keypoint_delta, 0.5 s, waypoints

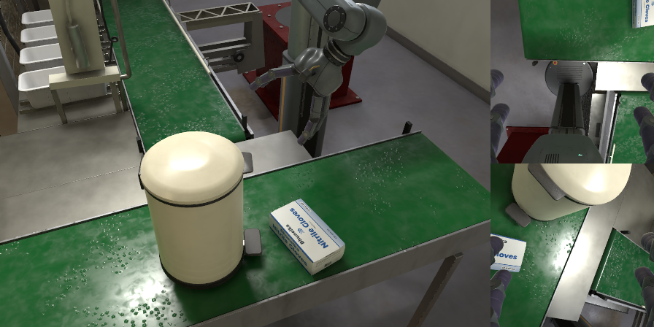R 93 568 826, -55 83 9, -65 -49 58, 151, tips 22 -87 176, 22 87 176, -22 87 176, -22 -87 176. L 474 308 1110, 0 100 0, -93 0 -36, 151, tips 22 88 176, 22 -88 176, -22 -88 176, -22 88 176. Camera 1864, 0 67 74, 100 0 0

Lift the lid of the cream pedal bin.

R473545434521504510473494424t500500500i500500500m500500500r500500500 L500500500500500500500500500
